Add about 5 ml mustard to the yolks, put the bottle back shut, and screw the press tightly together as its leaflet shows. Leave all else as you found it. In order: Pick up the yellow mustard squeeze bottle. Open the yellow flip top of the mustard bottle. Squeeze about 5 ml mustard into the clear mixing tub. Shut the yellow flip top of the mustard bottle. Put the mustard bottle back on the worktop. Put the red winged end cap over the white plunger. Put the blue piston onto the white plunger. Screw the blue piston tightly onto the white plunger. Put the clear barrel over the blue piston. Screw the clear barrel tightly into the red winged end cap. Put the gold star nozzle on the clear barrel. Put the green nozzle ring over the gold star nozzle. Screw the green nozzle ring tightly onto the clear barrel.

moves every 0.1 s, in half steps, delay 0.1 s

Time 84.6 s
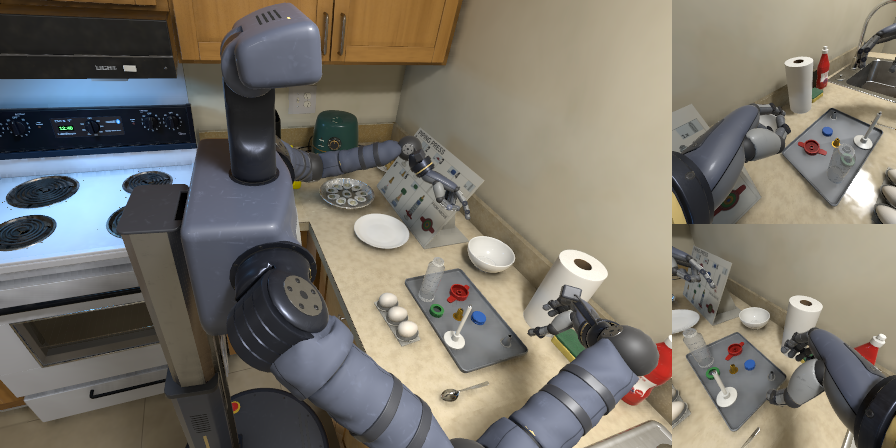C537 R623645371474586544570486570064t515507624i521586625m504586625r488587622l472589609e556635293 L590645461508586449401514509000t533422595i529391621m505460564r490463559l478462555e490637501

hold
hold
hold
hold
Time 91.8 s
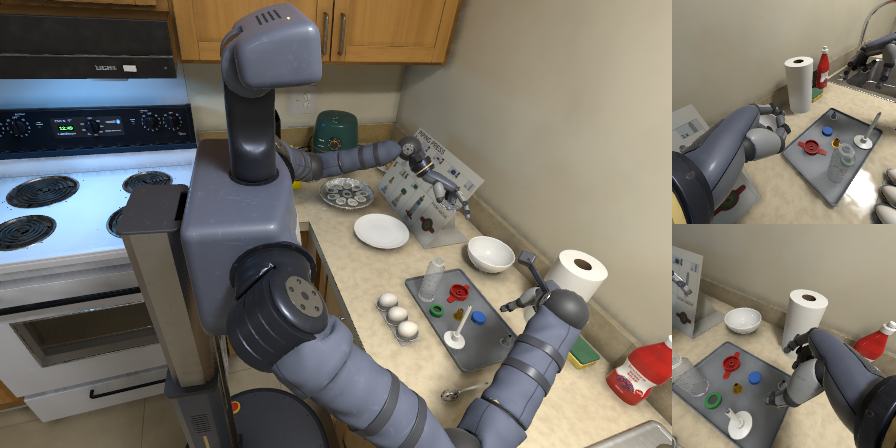C537 R617652395485586548590492543048t515503625i515589626m506543574r490540566l478539560e555641303 L590645461508586449401514509000t533422595i529391621m505460564r490463559l478462555e490637501

R475552603499544506500t501520499i501483500m501500497r500500497l501500497
R476562596497542506500t500498500i500502500m500500501r500499500l501500500
R477570592497540506500t500492499m500500502r500500501
R479574590499538504500l500500502
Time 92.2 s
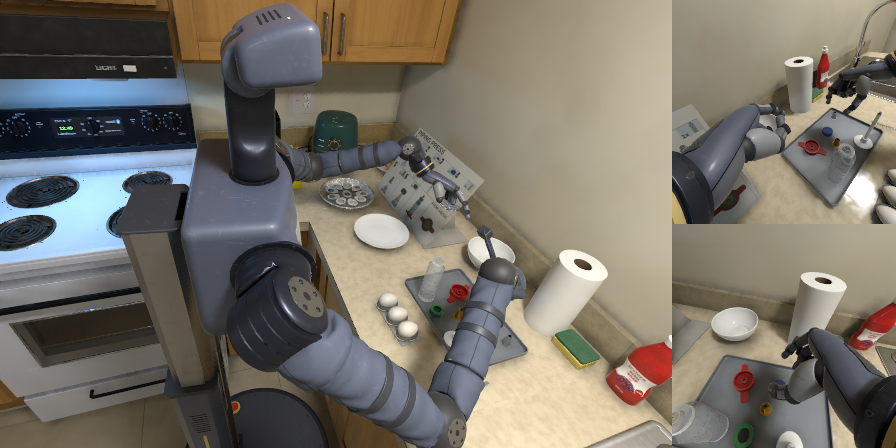C537 R613665417496586550599497513039t515510625i515585626m506543573r490540565l479539559e552650322 L590645461508586449401514509000t533422595i529391621m505460564r490463559l478462555e490637501

R479576590499538504500
R480574580499534504500
R486564555499524504500
R492550527500514502500
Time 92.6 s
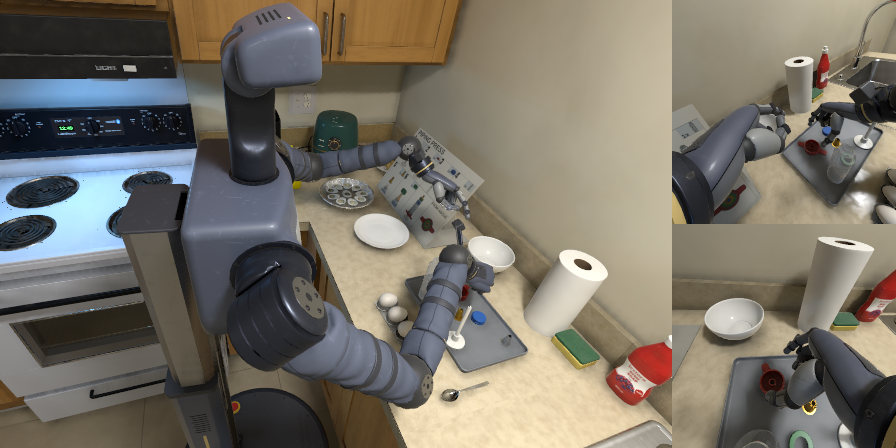C537 R609682434505587550599500488046t516505624i515589626m506543574r490540566l479539559e545655341 L590645462508586449401514509000t533422595i529391621m505460564r490463559l478462555e490637501

R499526508
hold
R500500498
hold
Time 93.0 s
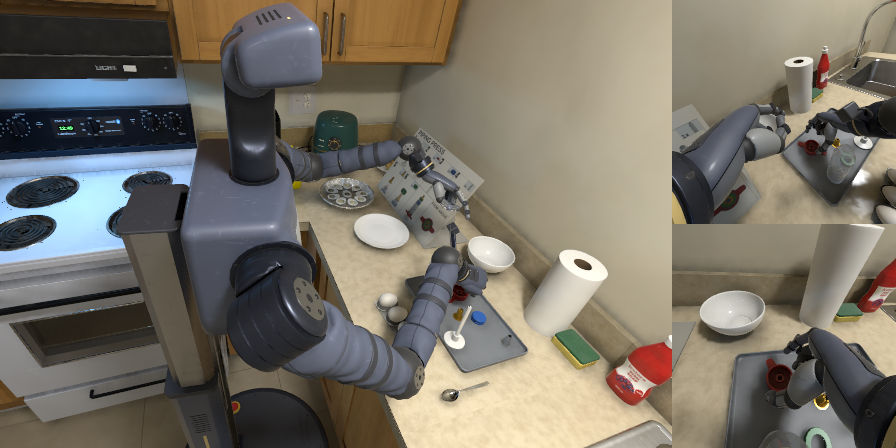C537 R609684435506586550599500487046t516505624i515589626m506543574r490540566l479539559e543656343 L590645461508586449401514509000t533422595i529391621m505460564r490463559l478462555e490637501

hold
hold
hold
hold
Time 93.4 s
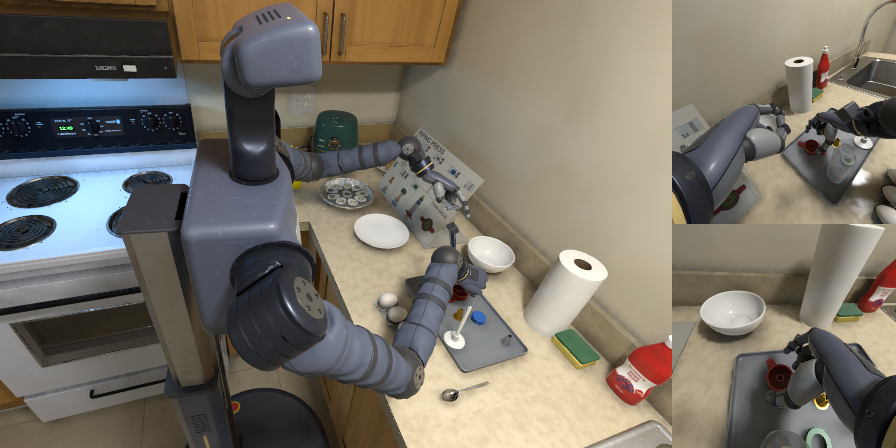C537 R609684435506586550599500487046t516505624i515589626m506543574r490540566l479539559e543656343 L590645461508586449401514509000t533422595i529391621m505460564r490463559l478462555e489637501

hold
hold
hold
hold
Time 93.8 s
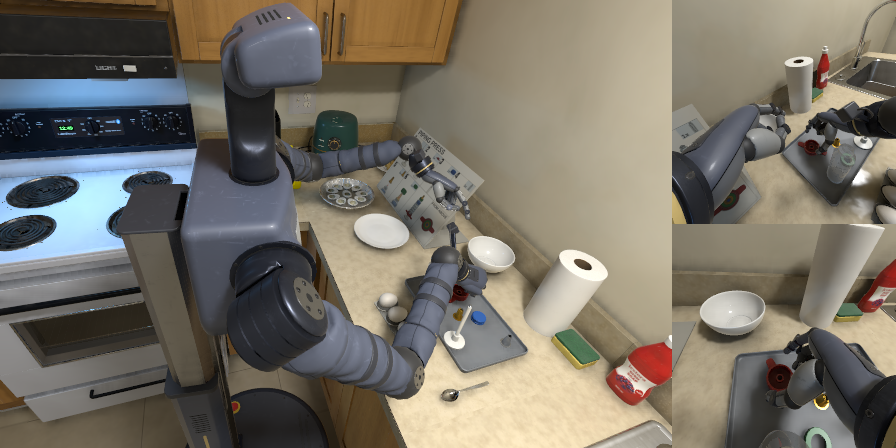C537 R609684435506586550599500487046t516505624i515589626m506543574r490540566l479539559e543656343 L590645461508586449401514509000t533422595i529391621m505460564r490463559l478462555e490637501

hold
hold
hold
hold
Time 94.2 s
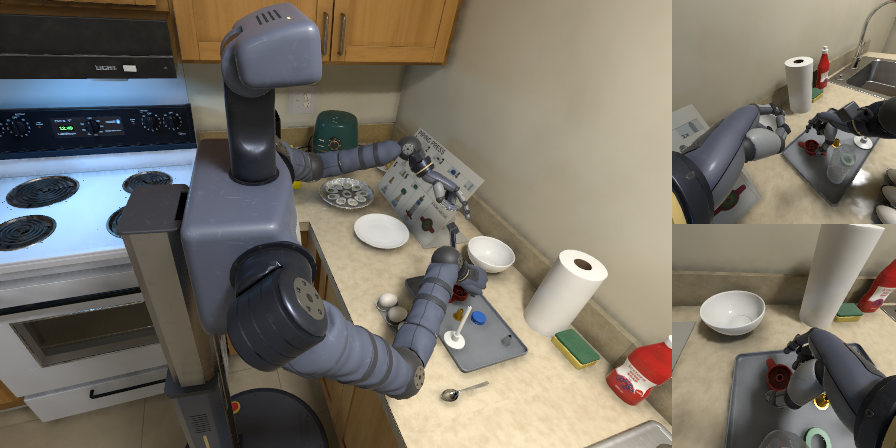C537 R609684435506586550599500487046t516505624i515589626m506543574r490540566l479539559e543656343 L590645461508586449401514509000t533422595i529391621m505460564r490463559l478462555e490637501

hold
hold
hold
hold
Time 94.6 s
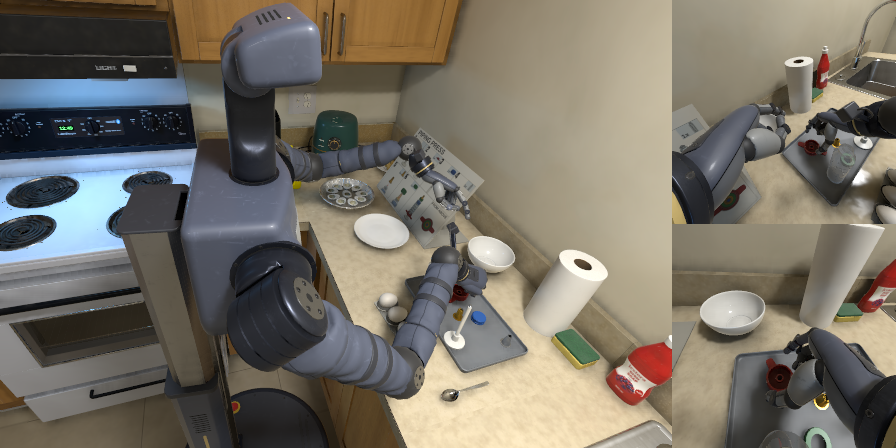C537 R609684435506586550599500487046t516505624i515589626m506543574r490540566l479539559e543656343 L590645461508586449401514509000t533422595i529391621m505460564r490463559l478462555e490637501

hold
hold
hold
hold
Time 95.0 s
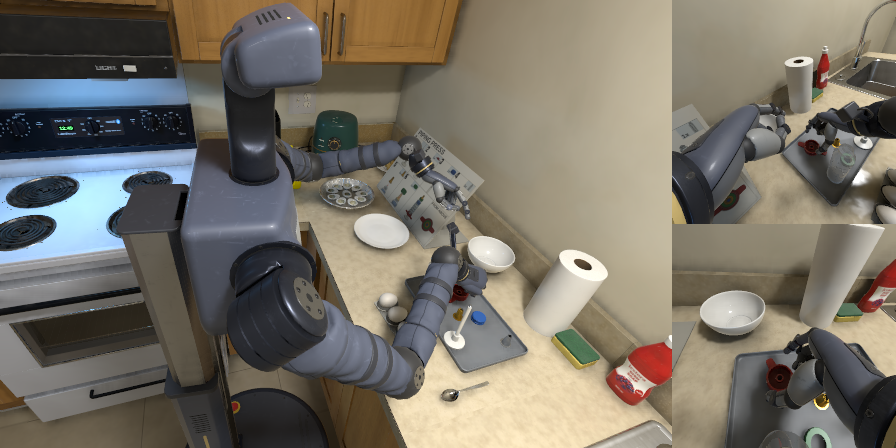C537 R609684435506586550599500487046t516505624i515589626m506543574r490540566l479539559e543656343 L590645461508586449401514509000t533422595i529391621m505460564r490463559l478462555e490637501

hold
hold
hold
hold
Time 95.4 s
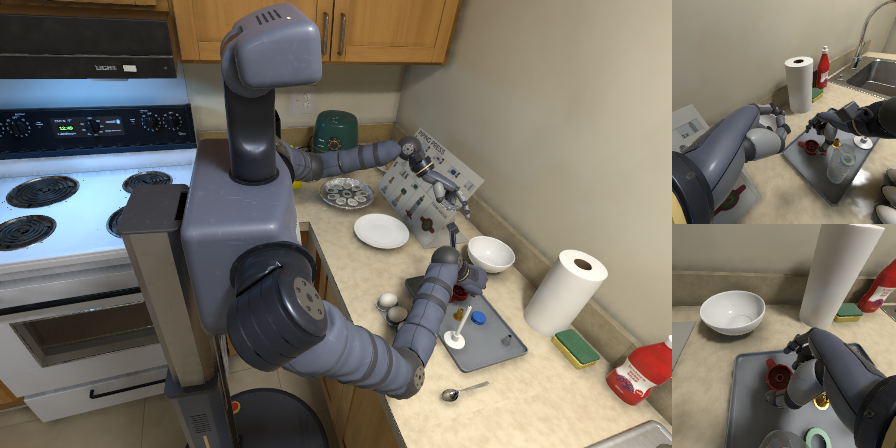C537 R609684435506586550599500487046t516505624i515589626m506543574r490540566l479539559e543656343 L590645461508586449401514509000t533422595i529391621m505460564r490463559l478462555e490637501

hold
hold
hold
hold
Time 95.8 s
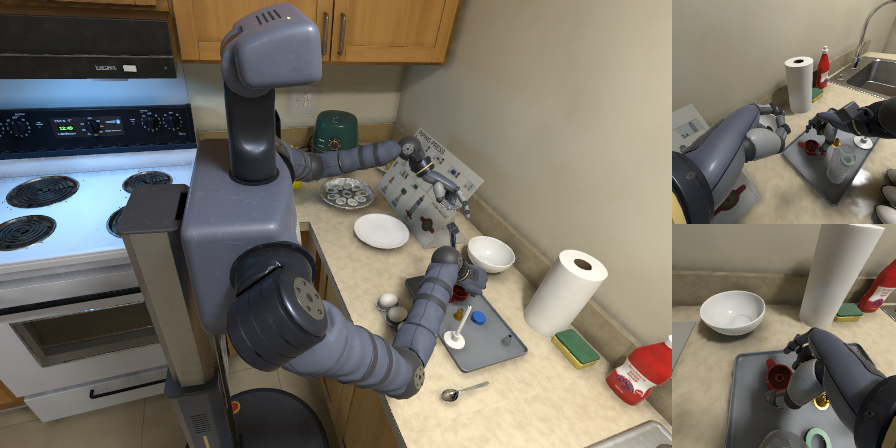C537 R609684435506586550599500487046t516505624i515589626m506543574r490540566l479539559e543656343 L590645461508586449401514509000t533422595i529391621m505460564r490463559l478462555e490637501

hold
hold
hold
hold
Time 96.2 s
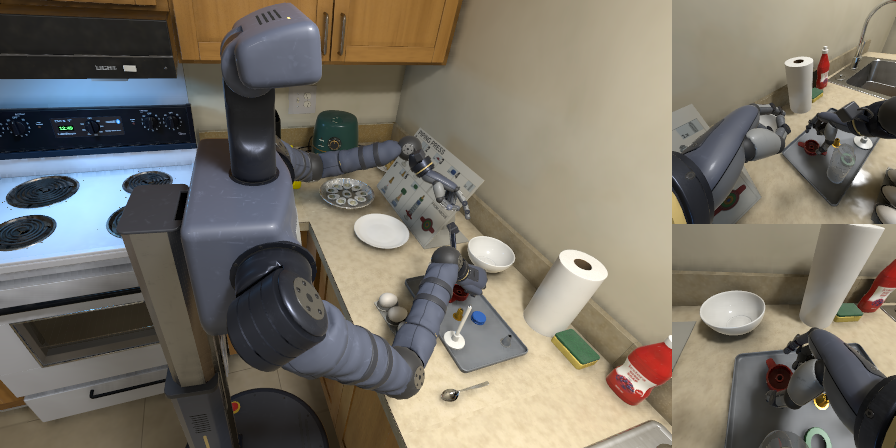C537 R609684435506586550599500487046t516505624i515589626m506543574r490540566l479539559e543656343 L590645461508586449401514509000t533422595i529391621m505460564r490463559l478462555e490637501

R500512498
R502524498e503498496
R504532501e509494493
R504534499498500500500e511492494
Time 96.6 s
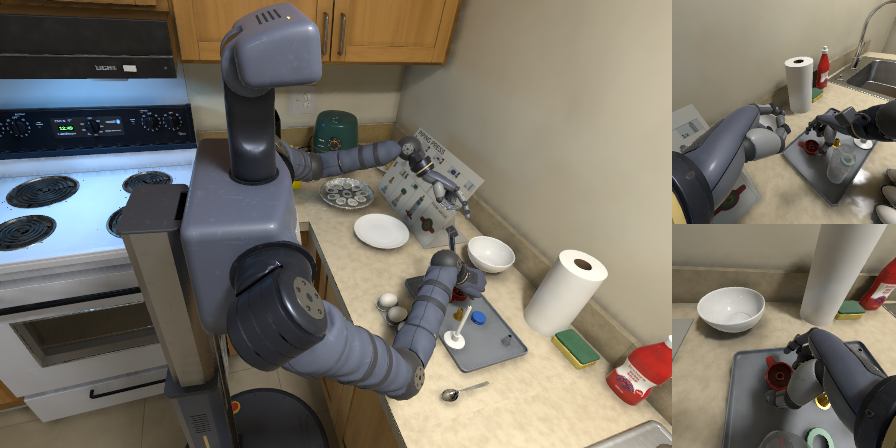C537 R609688435506586550599500487046t516505624i515589626m506543574r490540566l479539559e544655342 L590645461508586449401514509000t533422595i529391621m505460564r490463559l478462555e489637501

R502530498e505498495
R500522498e500502498
R500518500e496504499
R500516498t500506500i500498499e496502501
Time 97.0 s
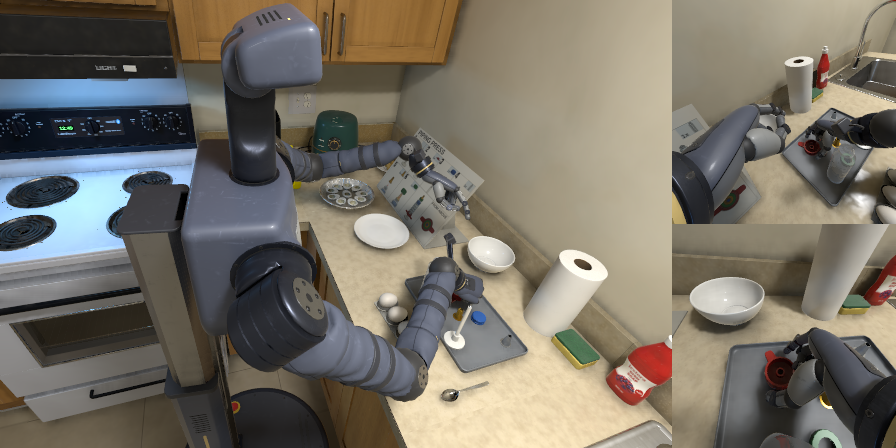C537 R610694435506587549599500487046t516505624i515589626m506543574r490540566l479539559e545655342 L590645461508586449401514509000t533422595i529391621m505460564r490463559l478462555e490637501

R500508500t500514500i500491499
Ri500490500
Rt500504500i500489500
Rt500498500i500499500
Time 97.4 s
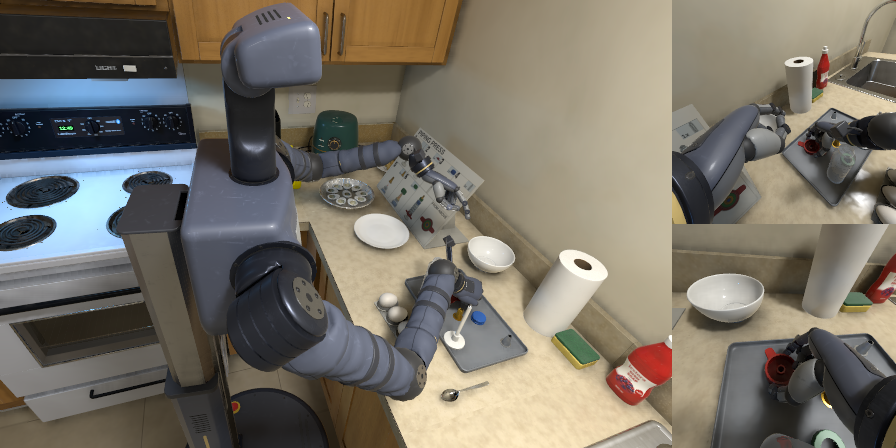C537 R610695435506587549599500487032t515516624i515581626m506543574r490540566l479539559e544655342 L590645461508586449401514509000t533422595i529391621m505460564r490463559l478462555e489637501

Rt500505499i500493499m500500499r500500499l500500499
Rt501516498i501487498m500500497r500500497l500500497
Rt501522496i502482497l501500497
Rt501520497m500500497r500500497
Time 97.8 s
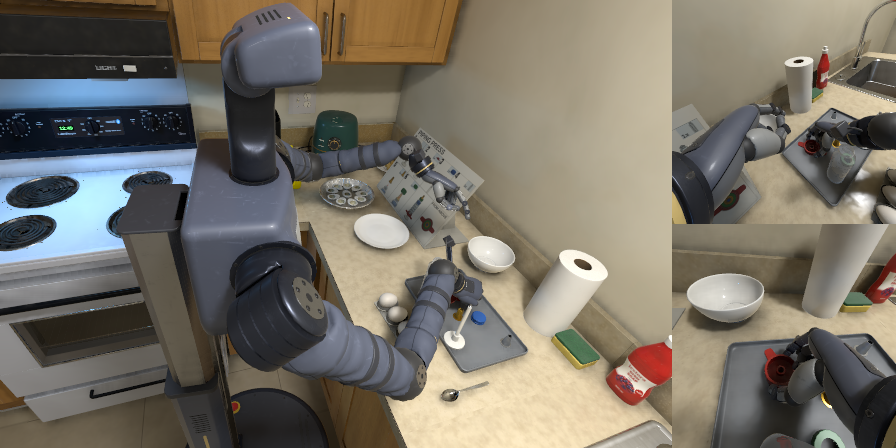C537 R610695435506587549599500487030t515516624i515579625m506543572r490540564l479539557e544655342 L590645461508586449401514509000t533422595i529391621m505460564r490463559l478462555e489637501

Rt501521497i502479497m500500497r500500497l501501498
Rm500500497l501501498
Rm500500497r500500497l500500498
Rt502520496m500500497r500500497l500500498
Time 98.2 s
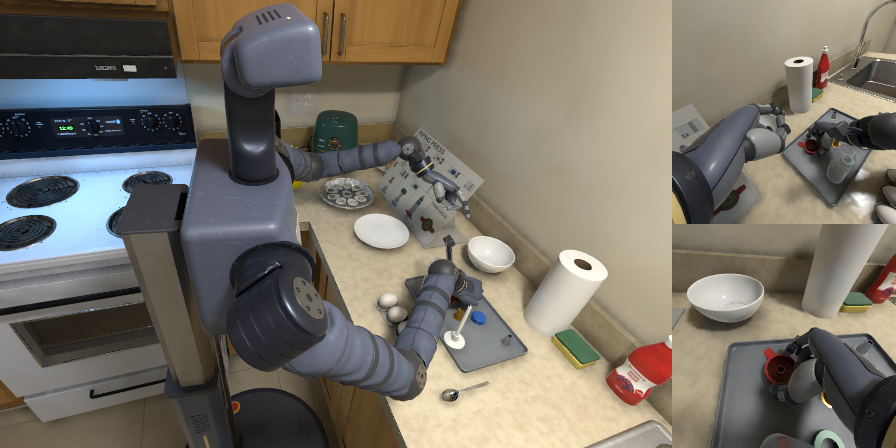C537 R610695435506587549599500487030t515517624i515579625m506543568r490540561l479540555e544655342 L590645461508586449401514509000t533422595i529391621m505460564r490463559l478462555e490637501

hold
R500490500m500500497r500501497l500501498
R498476498502500498500
R497460490502496498500
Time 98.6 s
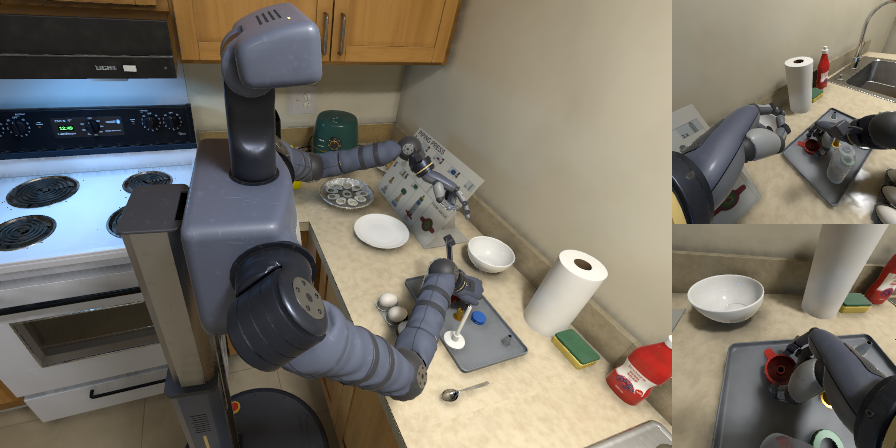C537 R609692435507587550599500487030t515517624i515579625m506544565r490541558l478541552e544655341 L590645461508586449401514509000t533422595i529391621m505460564r490463559l478462555e490637501

R493448477500492500500i502479496m500501498r500501499l500501499
R487430462500484500500
R483416447500476500500e529484425
R483410439500472500500r499501499e532474418
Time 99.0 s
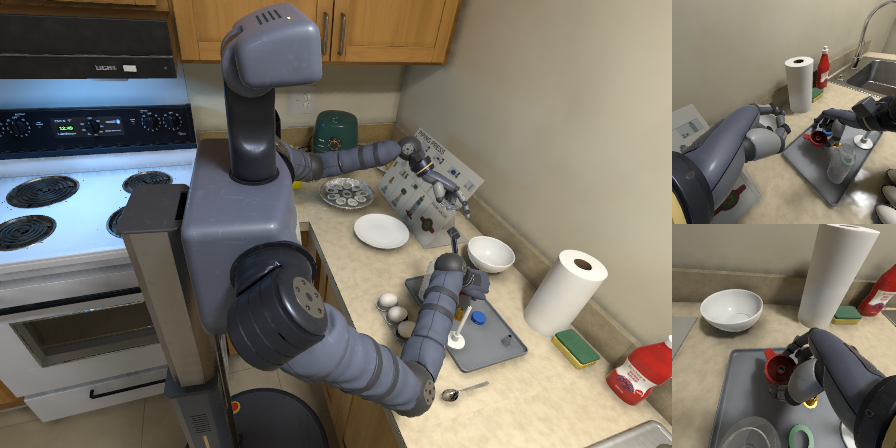C537 R606675425500587550600499501030t515517624i515579625m506545563r490542557l478542551e548654330 L590645461508586449401514509000t533422595i529391621m505460564r490463559l478462555e490637501

R481408437500470502500e528470419
R478414428500466502500e522468414
R473426419500462502500e516466405
R471446409500456500500
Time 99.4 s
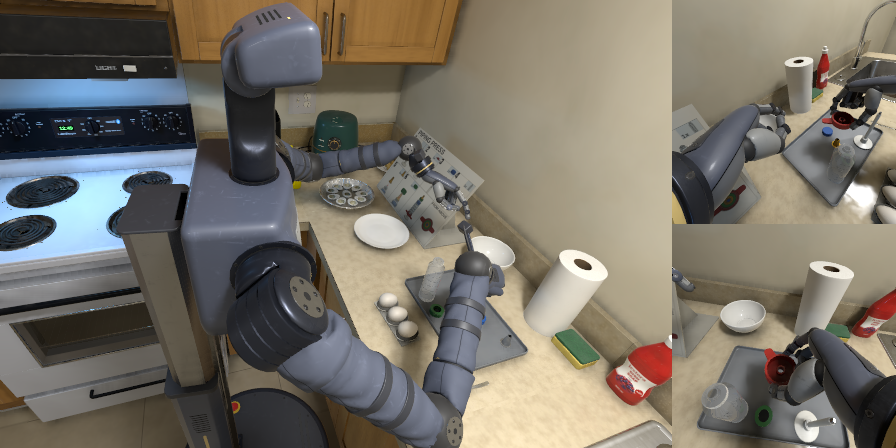C537 R602660411489587549597499523030t515517624i515579625m506545563r490542556l478542551e553647311 L590645461508586449401514509000t533422595i529391621m505460564r490463559l478462555e489637501

R470462401500454500500
R474482417502462502500
R482498445502472502500
R492506473500484502500
